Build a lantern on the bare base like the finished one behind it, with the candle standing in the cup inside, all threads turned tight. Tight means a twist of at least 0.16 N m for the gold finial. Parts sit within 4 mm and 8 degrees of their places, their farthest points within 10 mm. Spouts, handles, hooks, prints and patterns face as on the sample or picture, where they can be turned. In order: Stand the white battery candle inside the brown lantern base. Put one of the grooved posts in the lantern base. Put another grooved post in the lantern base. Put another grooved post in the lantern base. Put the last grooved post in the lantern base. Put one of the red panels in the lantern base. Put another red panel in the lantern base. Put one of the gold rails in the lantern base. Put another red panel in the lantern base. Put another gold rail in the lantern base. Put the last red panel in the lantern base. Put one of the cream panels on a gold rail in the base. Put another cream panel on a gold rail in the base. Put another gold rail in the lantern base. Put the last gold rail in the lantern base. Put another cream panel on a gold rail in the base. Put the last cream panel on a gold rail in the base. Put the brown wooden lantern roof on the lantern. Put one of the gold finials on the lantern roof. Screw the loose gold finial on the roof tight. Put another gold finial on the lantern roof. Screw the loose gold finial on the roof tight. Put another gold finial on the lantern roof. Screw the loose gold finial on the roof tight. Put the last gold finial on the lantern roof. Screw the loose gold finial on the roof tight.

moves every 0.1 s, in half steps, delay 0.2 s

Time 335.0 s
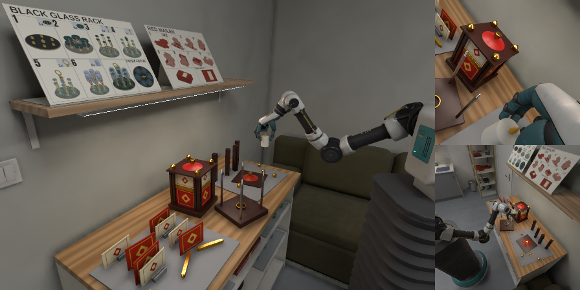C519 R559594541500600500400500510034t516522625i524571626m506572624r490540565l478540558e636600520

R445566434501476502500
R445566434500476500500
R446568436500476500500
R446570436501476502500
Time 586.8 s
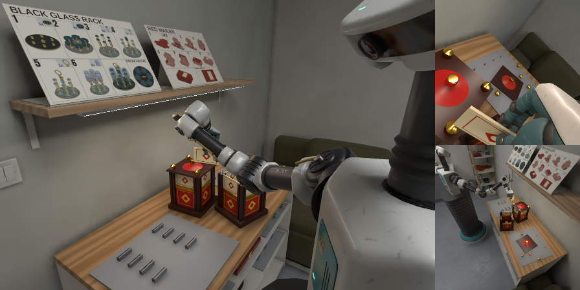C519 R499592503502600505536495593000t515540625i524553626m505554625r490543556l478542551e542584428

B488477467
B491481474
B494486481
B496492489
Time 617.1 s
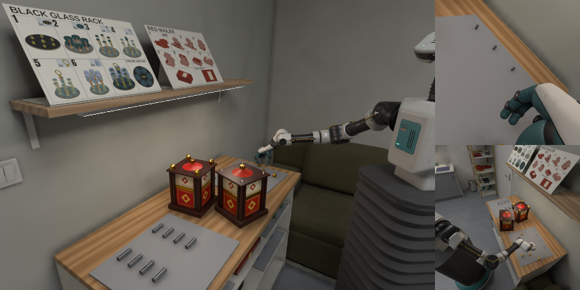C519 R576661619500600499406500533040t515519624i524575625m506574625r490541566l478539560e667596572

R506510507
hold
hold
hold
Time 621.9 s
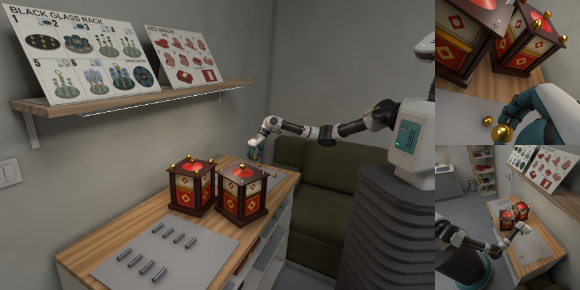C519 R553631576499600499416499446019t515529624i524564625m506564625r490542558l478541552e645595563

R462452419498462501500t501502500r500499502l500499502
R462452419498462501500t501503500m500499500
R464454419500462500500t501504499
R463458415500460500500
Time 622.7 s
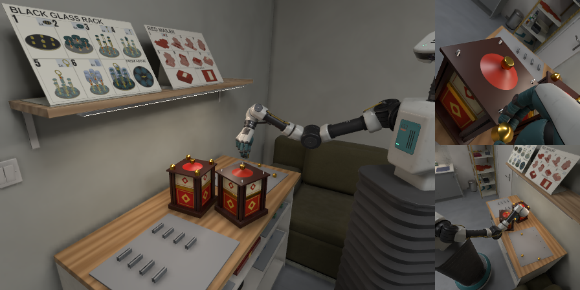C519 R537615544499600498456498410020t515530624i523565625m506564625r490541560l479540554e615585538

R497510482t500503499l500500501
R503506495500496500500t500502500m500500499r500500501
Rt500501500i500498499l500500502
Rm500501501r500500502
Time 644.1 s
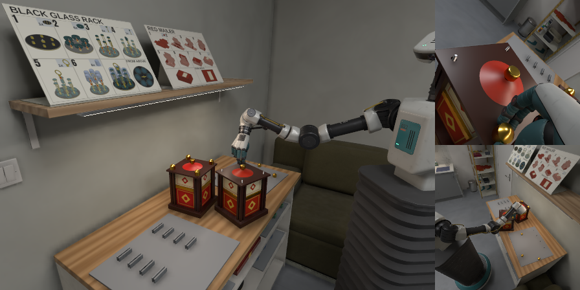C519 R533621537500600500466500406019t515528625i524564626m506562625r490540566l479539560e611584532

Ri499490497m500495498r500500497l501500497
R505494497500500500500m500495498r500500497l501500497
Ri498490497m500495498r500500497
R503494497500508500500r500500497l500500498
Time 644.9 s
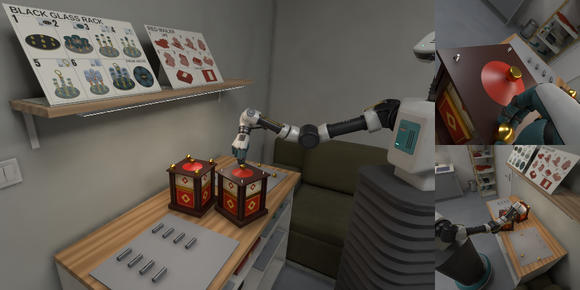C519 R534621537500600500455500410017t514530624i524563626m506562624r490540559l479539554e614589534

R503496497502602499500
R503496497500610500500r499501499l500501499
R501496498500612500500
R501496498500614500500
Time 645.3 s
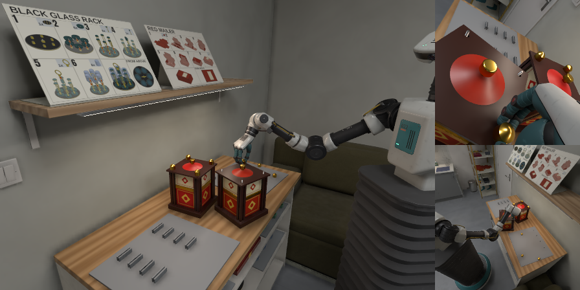C519 R534621537500600500410500456017t514530624i524563626m506562624r490541557l479540552e625604533

R501496498502614499500t504513496r500501499l500501499
R501496498502614499500
R501496498502616499500
R501496498502616499500
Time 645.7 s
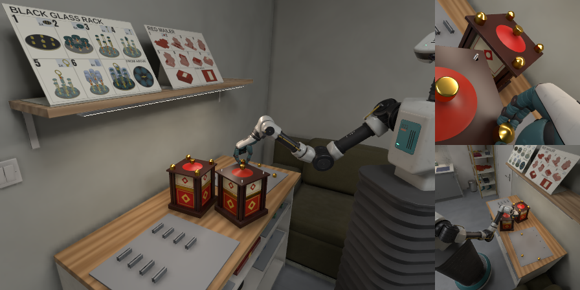C519 R534621537500600499405500532017t514530624i524563626m506562624r490542556l478542551e626611518

R501496498502614499500
R501496498501614498500
R501496498501614498500
R502494499501606498500
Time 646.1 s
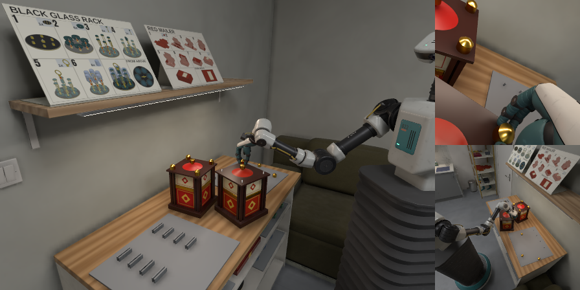C519 R534621537499600499456500590017t514529624i524562626m506562624r490542556l478542551e618604505

R502494499501596498500
R504494499499578498500t503507499i499496499m500498500
R504494499500556500500t501500500i500501500m500501500
Rt500498500i500502500m500502500
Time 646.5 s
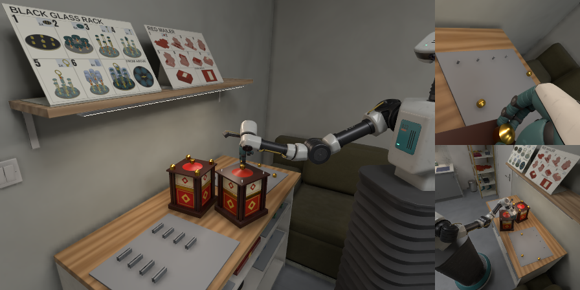C519 R534621537500600500519500598018t513529624i524562626m506562625r490542556l478542551e608588501

R503494497499498498500t501496500i500504500m500504500
R503496497499466498500i500504500m500504500
R503498497499438498500
R505498497500416500500t501500500i500503500m500502500r500498503l500499501
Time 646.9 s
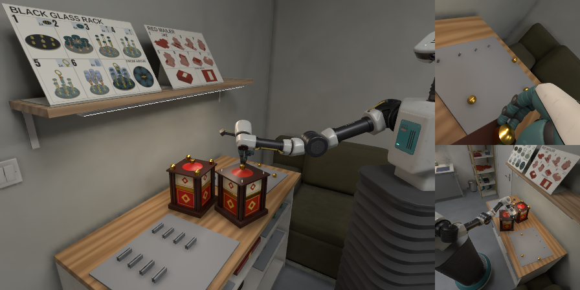C519 R533620537500600500522500598025t514525624i524566626m506566625r490542556l478542551e607586501

R504496499498402501500m500502500r500498506l501498505
R504496499500392500500r500500505l500498504
R502496499500388500500r500500503l501498503
R501496498500386500500r500500502l501498503
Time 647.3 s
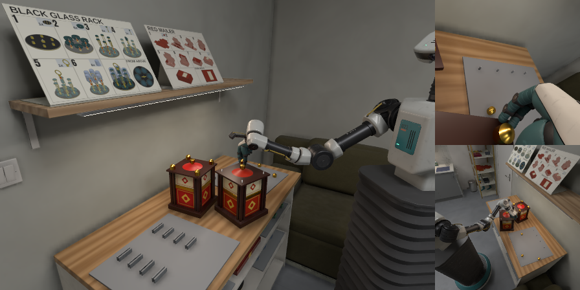C519 R534621537500600499459501591028t514525624i524569626m506568625r490540561l478540555e617603504

R501496498500388500500m500500501r500500502
R503496497500386500500r500500502l500500502
R503496497500386500500r500500502
R503496497498386501500r500500502l500501501
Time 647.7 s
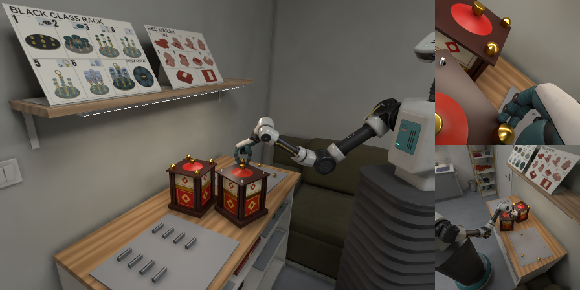C519 R534621537501600500407501536028t514525624i524569626m506569626r490540564l479538558e625610517

R501496498498386501500
R502496499498386501500l500500501
R502496499498386501500l500500501
R504496499498392499500t501505500i500494500m500494500r500500501
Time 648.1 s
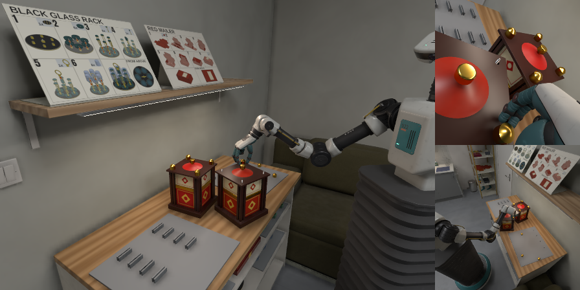C519 R534621537500600501408500460028t514525624i524569626m506568626r490540565l479539559e625605532

R503494497498402499500
R503494497498418501500i500494499m500494499
R503496497498442501500t500499500m500499499
R504496499500468500500t499505499i499497499m500498499r500500499
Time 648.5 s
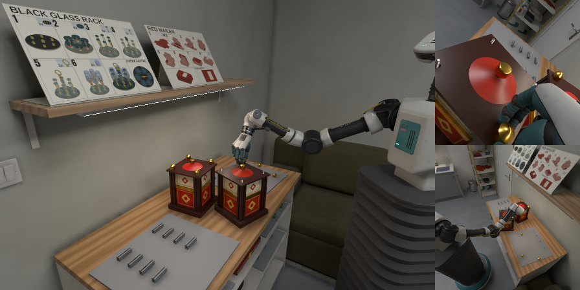C519 R533621537500600500453500412020t516528624i524564626m506563626r490540566l478539559e615589534

R504494499502498499500t499512497i499496499m500496499r500500497l501501498
R504494499502528501500t500516496i499494499m500494498
R504496499501556502500t500513496m500495498r500500497l501501497
R504496499500578500500t500510497r500500497
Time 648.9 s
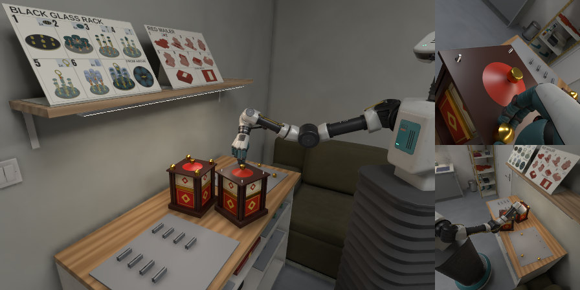C519 R534621537500600500459500409018t515529624i524563625m506563625r490540564l479540558e613587533

R503496497500596500500r500500497l500500498
R501496498500608500500t501509498r500500497l500500498
R501496498500612500500t502511497m500494498r500500497l500500498
R501496498500614500500t502512497i499494498m500493498l500501498
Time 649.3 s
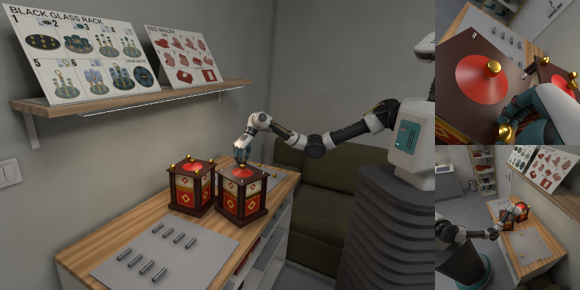C519 R534621537500600500414500450018t514529624i524563626m506563625r490540561l479540555e624603534

R501496498502614499500t502514496i499493498r500501497l500501498
R501496498502614499500l500501498
R501496498502614499500t502515496l500501498
R502496499502616499500m499493497r499501499
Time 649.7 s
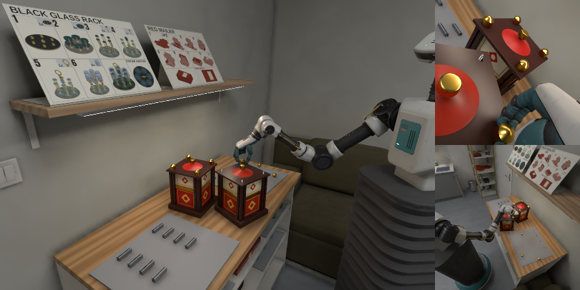C519 R534621537500600499403500524018t515529624i524562625m507563626r490541557l478541552e626610520

R502496499502616499500
R502496499501614498500
R502496499501612498500m500494498r500501499
R502496499502610499500
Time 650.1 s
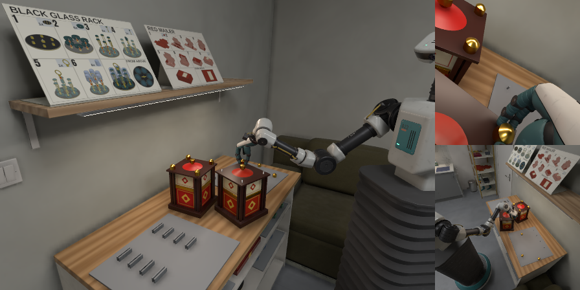C519 R534621537500600499449501586018t514529624i524562625m506562625r490542556l478542551e619605506

R504496499502602499500
R504494499502586499500t502511497i499496499m500496498
R504494499500564500500t501503500i500499500m500499500
R504494499500542500500t500499500i500501500m500501500
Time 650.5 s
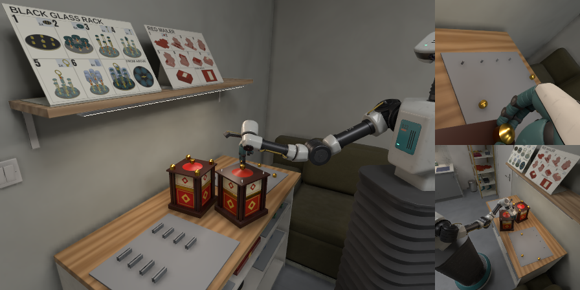C519 R534621537500600500515500599018t514529624i524562625m506562625r490543556l478542551e608589501

R504496499500520500500t500497500i500503500m500503500
Rt501496500i500505500m500505500
Rm500504500
Ri500504500m500503500r500499501l500500501
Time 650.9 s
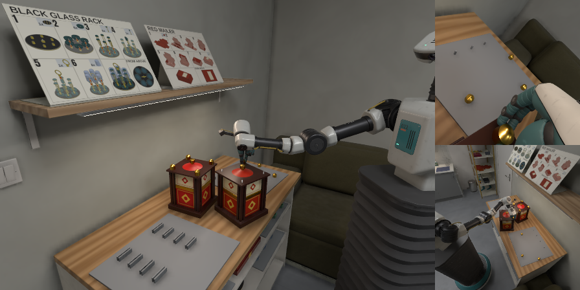C519 R534621537500600500534500594026t514525625i524566626m506567626r490543556l478542551e605581501

R503496497t501500500r500499504l500498504
R503496497500492500500t500501500r500499503l500499503
R503496497500480500500t500501500r500499506l501498505
R503496497500460500500i499500500l500500503
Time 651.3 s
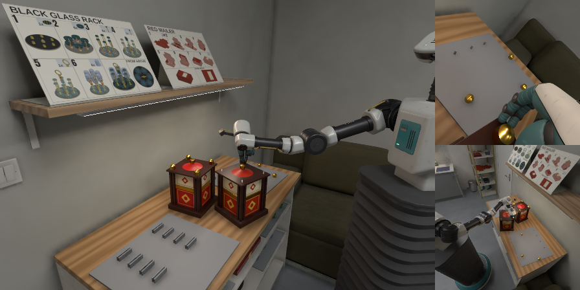C519 R534621537500600500532500595029t515524625i524568626m506569626r490541559l478540554e605582501

R503496497500438500500r500500504l500500503
R504498499500416500500r500500502l500500502
R502498499500400500500r500500502
R502496499500392500500r500500502
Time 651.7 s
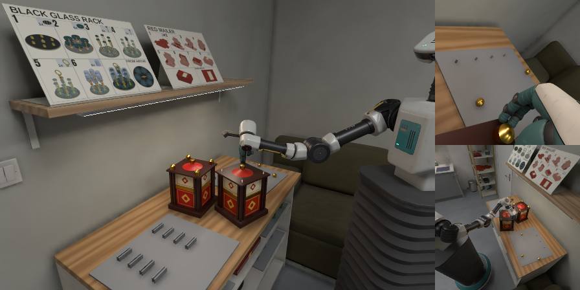C519 R534621537500600500493500600029t515525625i523569626m506569626r490541564l478540558e612596502

R504496499500386500500l501500501
R504496499501386502500
R501496498501386502500l501499501
R501496498500386500500
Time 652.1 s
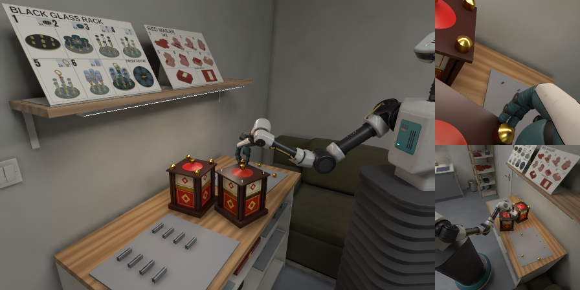C519 R534621537500600500427500568029t515525625i523568626m506569626r490541566l479540559e622609509

R501496498498386501500
R503496497498386501500
R504496499498386501500
R502496499499386498500
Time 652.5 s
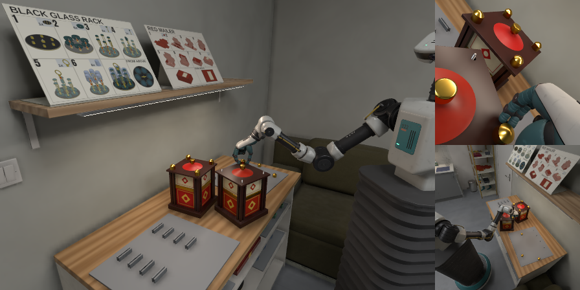C519 R534621537500600501400500496029t515525625i523568626m506569626r490541566l479539560e627609526

R502496499498386499500
R501496498498392499500t500506500i500494500m500494500
R504494499498404501500
R503494497498420501500t500506500i500494500m500494500
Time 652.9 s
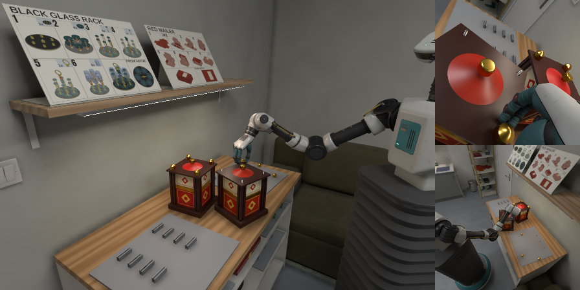C519 R534621537501600501430501428026t515526625i523567626m506567626r490541566l479539560e620597535

R503494497498442501500t500501500i500498500m500498500
Rt500506498i500496498m500498498l500500499
R506496498501500502500t501512496i499494498m500496498r500500497l500500498
R506496498502530501500t501516495i499492497m500494497l501500497
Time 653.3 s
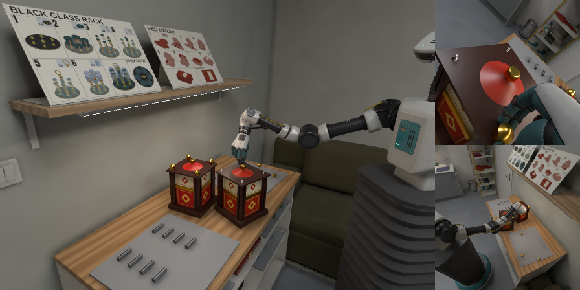C519 R533621537501600499465500406020t515528625i524564626m506563626r490541566l479539559e611584533

R504494499502558499500i499493498r500500497
R504494499502582499500i499492498r500500497l501501497
R503496497500598500500r500500497
R503496497501608502500m499493498r500500497l500500498
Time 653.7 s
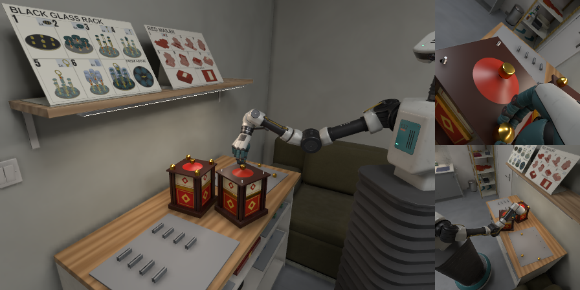C519 R534621537501600500436501423017t514531624i524563625m507563625r490541562l479539556e619595535

R503496497500614500500t503513496r500500497l500500498
R501496498500614500500
R501496498500614500500m500493497r500501497l500501498
R501496498502614499500
